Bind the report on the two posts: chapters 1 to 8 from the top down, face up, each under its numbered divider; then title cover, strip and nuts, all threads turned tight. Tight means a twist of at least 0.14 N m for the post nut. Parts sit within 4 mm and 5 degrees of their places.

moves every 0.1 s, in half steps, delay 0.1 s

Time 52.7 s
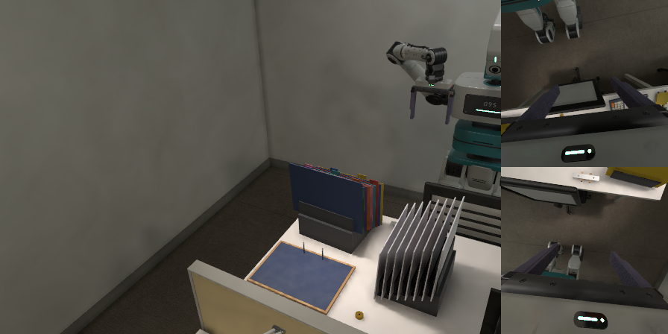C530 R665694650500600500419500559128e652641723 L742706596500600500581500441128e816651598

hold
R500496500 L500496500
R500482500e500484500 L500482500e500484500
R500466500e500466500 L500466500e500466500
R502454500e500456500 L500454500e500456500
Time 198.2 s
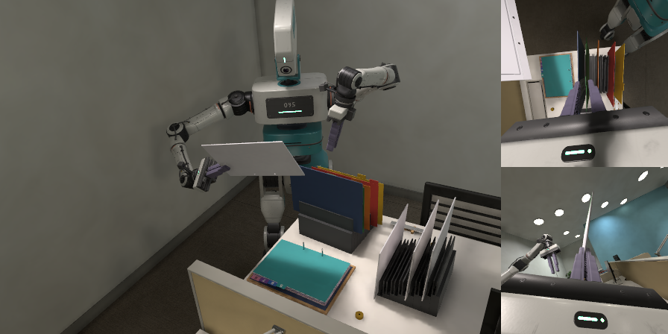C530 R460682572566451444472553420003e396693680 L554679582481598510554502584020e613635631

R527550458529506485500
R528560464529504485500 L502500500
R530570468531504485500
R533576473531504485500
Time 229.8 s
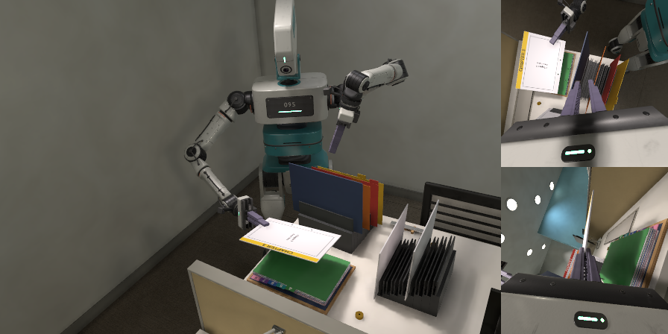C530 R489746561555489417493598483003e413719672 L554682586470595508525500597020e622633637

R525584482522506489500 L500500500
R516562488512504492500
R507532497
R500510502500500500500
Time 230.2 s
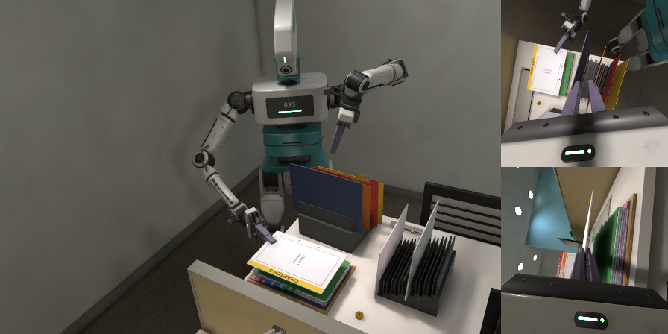C530 R494762557551500414500600500003e422725669 L554682586470595508525500597020e622633637

R500504502
hold
hold
hold
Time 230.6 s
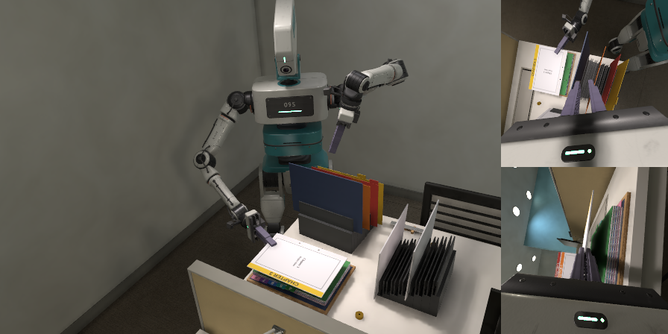C530 R494764557551501414499600501003e422726669 L554682586470595508525500597020e622633637

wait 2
R500496500
hold
R500496500
hold
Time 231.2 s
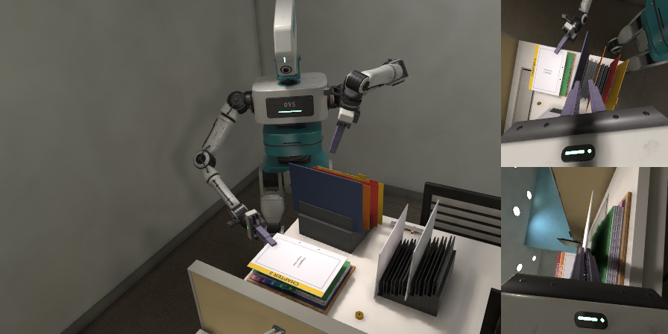C530 R494764557551501414499600501003e422726669 L554682586470595508525500597020e622633637

hold
R508500513 L515526529504510503491
R516504525 L529552558507520505500
R518506525 L537562569507524505500
R515506521 L535560569507526505500
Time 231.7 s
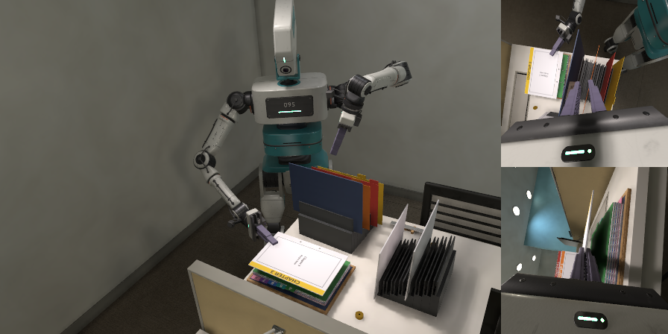C530 R496764560551501414499600501003e422727671 L557688592469594513532498595020e628637638

R508506513 L535560569507524505500e550534527
R505506507e501498496 L537560569506524503500
R504504503e501496492 L541554570506524503500
R502506500e505500495 L543550568504524503500
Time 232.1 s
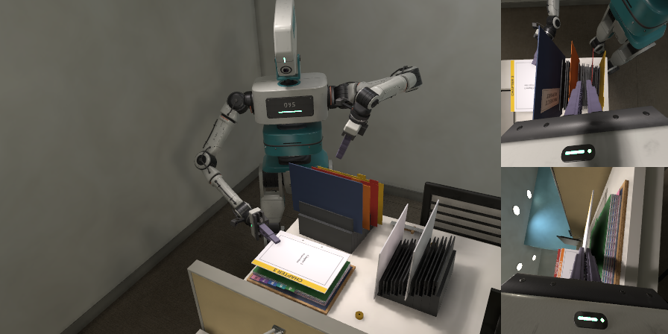C530 R498766563551501414500600501003e422728672 L565701607469592522550496587011e640645644

R502510500e507504497 L534558562504520503500
R500512500 L517564554502514502500
R500516500 L505546533502508500500
R500514502 L500520512
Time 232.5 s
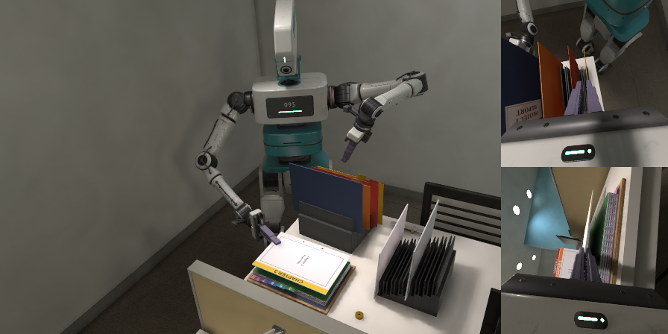C530 R498768563551501414499600500003e424729671 L572714621470591528562496578011e648653651

R498510500 L500506502
R500504500
hold
hold
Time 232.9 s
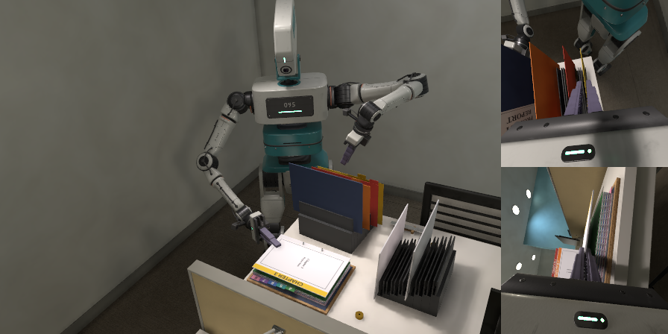C530 R498771563551501414499600501003e425729671 L572717622471591529563495578011e649654651

R498498500498500502500 L497526504
R500498500497498506500 L494554509
R500498500497498506500 L494564511
R500498500495500505500 L494562509
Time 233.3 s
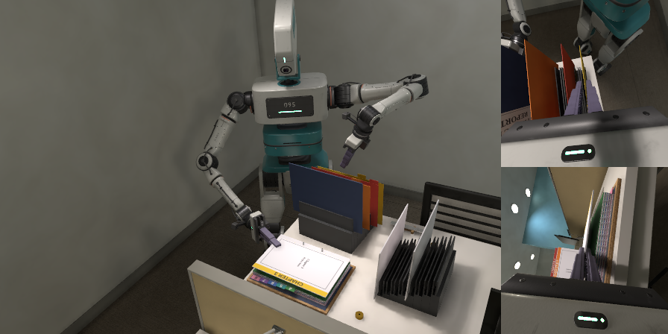C530 R498771563551502414497600500003e424729671 L571723623471591530563495578011e649656651

R500496500 L492550511e497508493
R500496500498500502510 L490536511
R500498500498500502507 L493522507
L495514503500500500489
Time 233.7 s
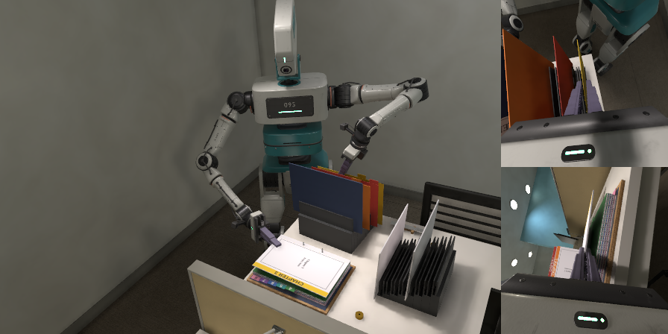C530 R498771563551502414494600499003e424729671 L570734625471591530563495578011e649658649

L498506502
L500504502
R500502502500500500500 L500502500
hold
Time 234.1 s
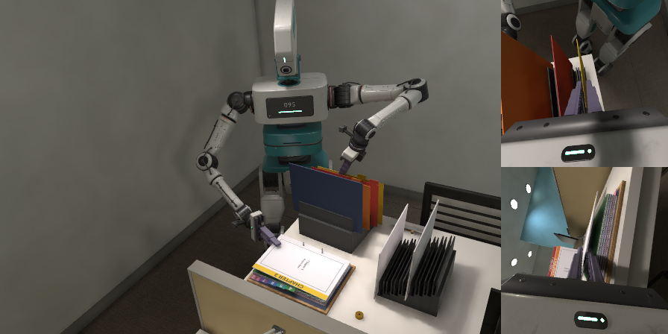C530 R498770563551502414493600498010e424729671 L569736626471591529563495578003e649659649

R498500502
R494498501
R486498502 L500498502
R473498504 L500488500
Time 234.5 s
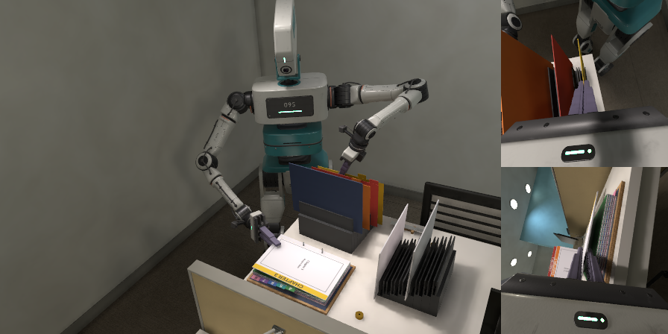C530 R497771563551502414493600498010e424729671 L569736626471591529563495578000e649659649

R446498521 L498450500
R424496544498500502510 L496412497
R435488560490502509500 L492396501e495464507
R465480565481502515500 L485398508498500498500e489458504
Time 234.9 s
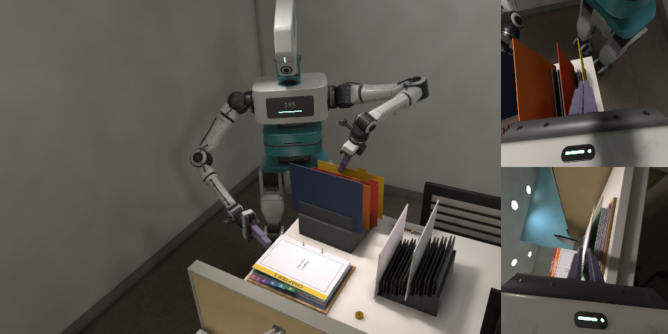C530 R486770568551502414493600498010e416725676 L569726625471591529563495578000e649656650

R490482563476504520500 L473404516e484456499
R502486561474504522500 L462408524498500498500e477454494
R506488560474504524500 L457412527498500498500e471450493
R504488560474506524500 L457412529498500498500
